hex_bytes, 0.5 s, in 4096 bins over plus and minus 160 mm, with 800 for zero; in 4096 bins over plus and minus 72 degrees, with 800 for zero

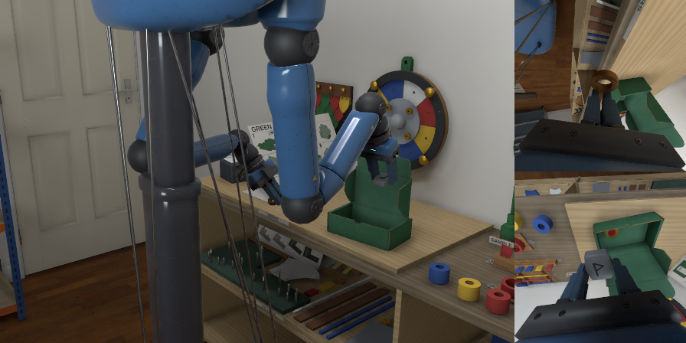R 347 436 1412, 28 92 29, -72 0 69, 46. L 69 557 1567, 59 80 -11, 64 -38 67, 9. Base. Camera 685, 0 29 96, 100 0 0

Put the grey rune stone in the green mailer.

8008008008008008009E6800800800800800800FFF7F37A87FA
